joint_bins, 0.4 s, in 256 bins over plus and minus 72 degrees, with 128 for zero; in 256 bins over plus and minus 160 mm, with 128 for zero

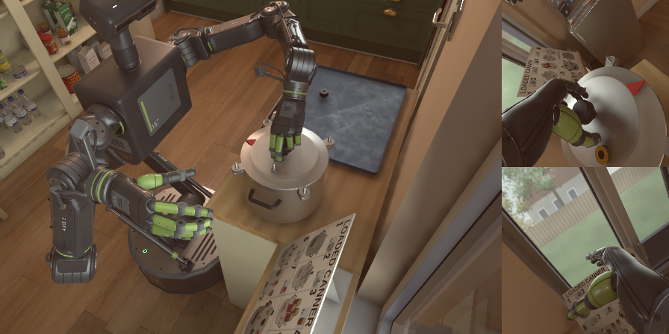R joints 49 55 12 120 59 -79 88, 477 -341 412, 69 68 -25, 72 -66 20, 96, tips 15 -12 123, 21 106 124, 4 106 125, -13 107 122, -28 104 102. L joints 109 28 -93 87 120 -61 -34, 494 4 195, 12 -2 -99, -4 100 -3, 71, tips 15 -2 124, 24 -88 125, 7 -88 125, -10 -40 66, -21 -39 60. Torso joints 296. Base. Camera 737 -608 898, -32 56 -77, 89 45 -4

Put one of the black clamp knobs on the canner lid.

128 128 128 128 128 128 128 255 128 128 128 128 128 128 128 128 128 128 128 128 128 128 128 134 125 133 120 132 119 128 167 128 126 128 128 129 128 128 129 128 128 128 129 128 128 127 128 128 128 128
